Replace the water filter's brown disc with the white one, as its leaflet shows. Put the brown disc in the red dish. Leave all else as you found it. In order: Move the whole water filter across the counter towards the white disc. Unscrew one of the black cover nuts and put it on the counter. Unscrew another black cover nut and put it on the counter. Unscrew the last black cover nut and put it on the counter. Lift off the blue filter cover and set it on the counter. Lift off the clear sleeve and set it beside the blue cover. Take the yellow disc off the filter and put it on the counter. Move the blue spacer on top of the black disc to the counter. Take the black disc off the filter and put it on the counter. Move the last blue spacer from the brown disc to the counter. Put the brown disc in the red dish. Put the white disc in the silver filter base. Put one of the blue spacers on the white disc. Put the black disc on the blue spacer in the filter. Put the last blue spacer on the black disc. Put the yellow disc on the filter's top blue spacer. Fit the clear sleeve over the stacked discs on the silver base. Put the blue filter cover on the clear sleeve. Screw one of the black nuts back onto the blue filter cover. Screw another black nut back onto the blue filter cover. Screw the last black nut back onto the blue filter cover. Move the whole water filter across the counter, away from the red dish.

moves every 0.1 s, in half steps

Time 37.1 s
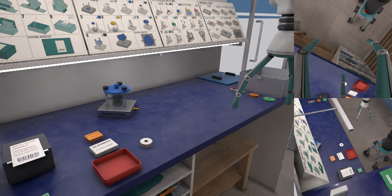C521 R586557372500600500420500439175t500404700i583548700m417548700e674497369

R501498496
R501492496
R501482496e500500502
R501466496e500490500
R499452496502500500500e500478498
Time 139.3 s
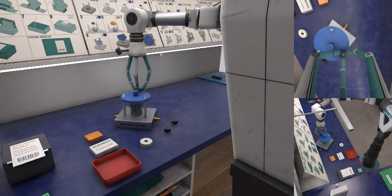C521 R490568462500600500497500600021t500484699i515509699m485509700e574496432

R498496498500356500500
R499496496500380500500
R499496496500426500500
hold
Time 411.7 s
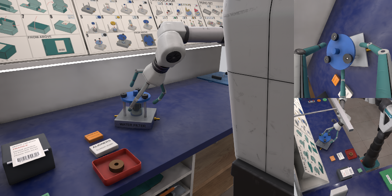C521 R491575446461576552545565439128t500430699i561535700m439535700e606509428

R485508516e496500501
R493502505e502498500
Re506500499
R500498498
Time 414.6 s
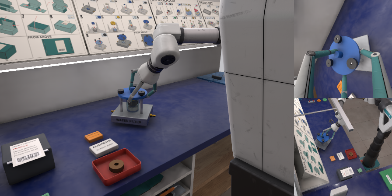C521 R484572454457570557542572444050t500474698i525523697m474523697e603509429

R446464549
R446466551e458494506
R443474553e454498506
R445478555e455500504
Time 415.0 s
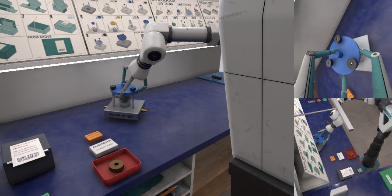C521 R474571465457569557542572445050t500474698i524523697m474523697e595509430

R445478553e453500503
R450476550e453496503
R456476543e459496503
R471484527e471500501
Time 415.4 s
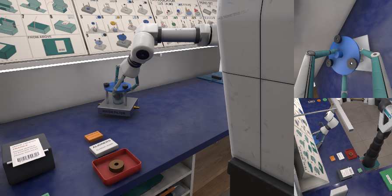C521 R465571475457569557542572445050t500474698i524523697m474523697e587509430

R484490511e484506499
R496496497e492506499
R502500490e498508498
R504498489502500502500e498506498
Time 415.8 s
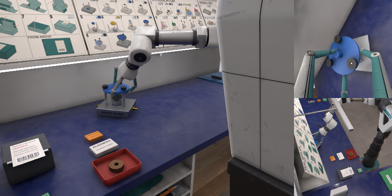C521 R463574476456569558542572445050t500473698i525522697m474523697e584510430

R506500487500500500500e500508498
R506506487498500498500e494506499
R506512487498500498500e496506499
Re498508498
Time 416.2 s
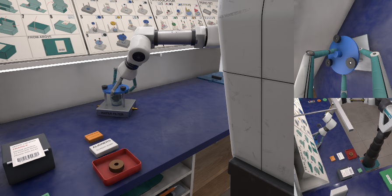C521 R463575476458571556543570443050t500470698i525519697m474519697e583510430

R509508485500500500500i460473483m541472483
hold
hold
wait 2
R508514487502500500500t500519495i479487494m522487494
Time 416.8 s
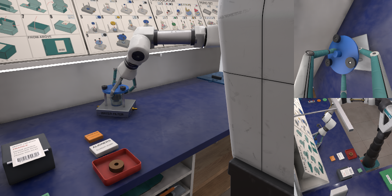C521 R463575476458572555544569443049t500469698i525518697m474519697e583510430

R508512487500500500500t500499500i500500501m500500501
R508508487498500498500i501500500m499500500
R508502487496500497500t500500499i501501500m499501500
R506502489495500495500t500501500i501501500m499501500
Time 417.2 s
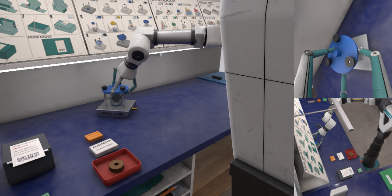C521 R463575476458573554544568442056t500464699i527519698m472520698e582510430

R506500487495500495500t500501500i502501500m498501500
R514494480t500493500i509503501m491502501
R522488469t500485500i517506501m483505501
R535482454498502498500t500478500i523508501m477508501
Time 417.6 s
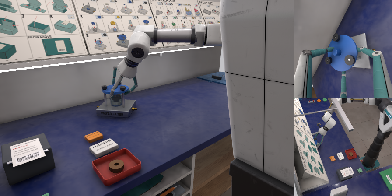C521 R464574474459575553545567441075t500456699i536523699m463524699e583509430

R545480443t500475499i522509500m478509500
R550474436496502497500t500482500i515508500m485508500e544482502
R551464434493500495500t500489500i510506500m491506500
R543446441484500487500t500497501i504503500m496503500
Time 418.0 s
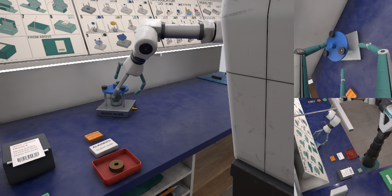C521 R472570464460576552545565439125t500430699i559534699m441534700e590507431

R535434452474500477500
R525422462465500471500
R521418465459500468500
R518414467457500468500
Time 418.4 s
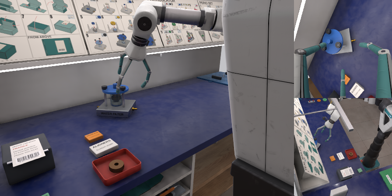C521 R479559456472588537553547429128t500430700i561535699m439535700e588499432

R520412467457500468500
R518412467457500468500
R518416469459500468500
R518424471464500473500
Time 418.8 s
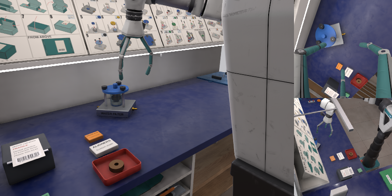C521 R483545449490599513559517421128t500430700i561535699m439535700e577491432

R515436474471498478500e460456497
R512458482482500487500e476464498
R506478489e492470497
hold
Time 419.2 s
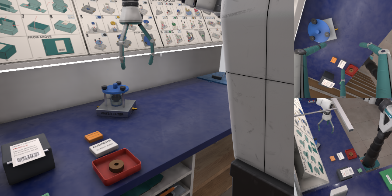C521 R486537446500600500560500420128t500430700i561535699m439535700e572485432

hold
hold
hold
hold
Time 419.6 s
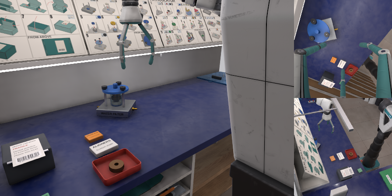C521 R486536446500600500560500420128t500430700i561535699m439535700e572484432

hold
hold
hold
hold
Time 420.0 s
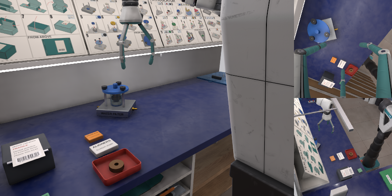C521 R486536446500600500560500420128t500430700i561535699m439535700e572484432

done
